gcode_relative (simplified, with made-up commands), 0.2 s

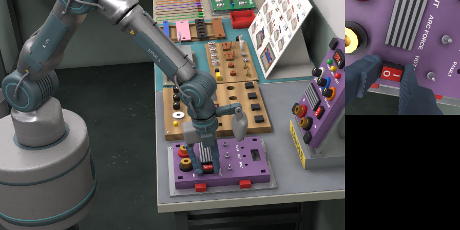R 448 -391 855, 12 -3 -99, 95 -29 12, 30. Base. Camera 1 -1546 1827, 24 81 -54, 94 -33 -7

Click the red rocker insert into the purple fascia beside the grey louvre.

G91 G1 X-0.9 Y2.4 Z-1.0 A0.0 B0.0 C0.0 S20.7
